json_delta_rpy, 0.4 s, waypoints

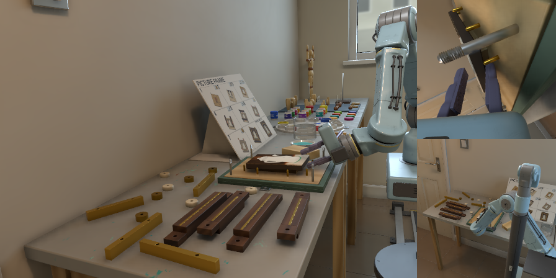R 370 503 34, 90 16 -40, -40 -8 -91, 28. Base. Camera 202 1417 304, 45 -87 -20, -89 -44 -7

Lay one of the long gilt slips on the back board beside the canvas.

{"arm": {"position": {"x": -31.6, "y": -6.6, "z": 22.3}, "rotation": {"roll": -0.5, "pitch": 2.5, "yaw": 0.1}}}
